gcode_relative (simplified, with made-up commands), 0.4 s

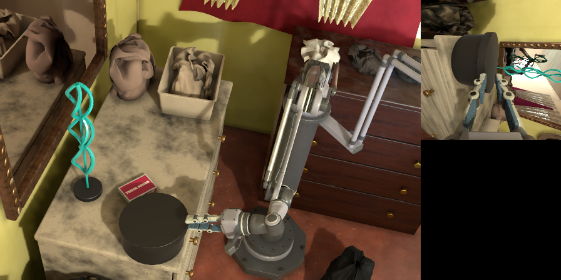R 615 190 129, 62 -70 -36, 23 -27 93, 19. Camera 1225 914 1466, -46 -52 -72, -81 58 9

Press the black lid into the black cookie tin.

G91 G1 X39.9 Y-47.6 Z8.8 A8.8 B7.8 C1.0 S0.0
